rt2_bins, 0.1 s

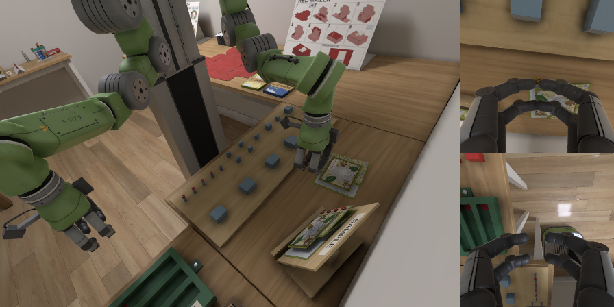R 300 -515 910, 0 3 -100, -100 -1 0, 22, tips 18 -19 131, 18 19 130, -18 19 131, -18 -19 130. L 541 -33 846, 3 0 -100, -10 100 0, 5, tips 19 10 131, 18 -11 131, -18 -6 130, -18 6 130. Base. Camera 731 -429 1312, -60 43 -67, 70 69 -18

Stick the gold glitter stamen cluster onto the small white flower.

0 128 128 128 128 128 128 211 128 128 128 128 128 128 128 128 128 128 128 128 143 137 127 128 128 128 255 128 128 128 128 128 128 128 128 128 128 128 128 128 128 128
